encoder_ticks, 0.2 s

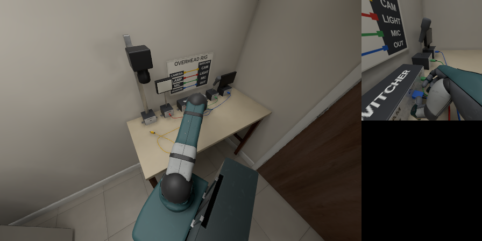R joints 75 63 74 -14 61, 304 -744 912, 64 -35 -68, -48 -88 -1, 16, tips 17 25 107, 17 69 108, 6 44 75. Torso joints 677. Base. Head -59 47. Camera -19 104 1629, 36 -59 -73, -86 -52 0
2896,2769,2888,1889,2741,16,17,25,107,17,69,108,6,44,75,677,0,0,2048,1379,2578

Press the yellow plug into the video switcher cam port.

2894,2717,2961,1911,2750,16,17,25,107,17,68,108,6,43,74,677,0,0,2048,1379,2579
